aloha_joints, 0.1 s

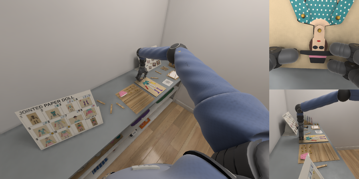R joints 91 20 -120 45 -69 21 0, 1021 -318 10, -1 0 -100, -49 87 0, 46, tips 0 -36 159, 15 33 160, -15 32 160. Torso joints 705. Base. Camera 140 -24 721, 70 -16 -69, -22 -97 0
[1.591, 0.350, -2.096, 0.789, -1.203, 0.364, -0.004, 0.30, 0.000, -0.036, 0.159, 0.015, 0.033, 0.160, -0.015, 0.032, 0.160, 0.705, 0.000, 0.000, 0.000]

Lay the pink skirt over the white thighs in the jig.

[1.620, 0.370, -2.082, 0.850, -1.214, 0.343, 0.060, 0.36, 0.000, -0.042, 0.171, 0.015, 0.038, 0.169, -0.015, 0.037, 0.169, 0.704, 0.000, 0.000, 0.000]
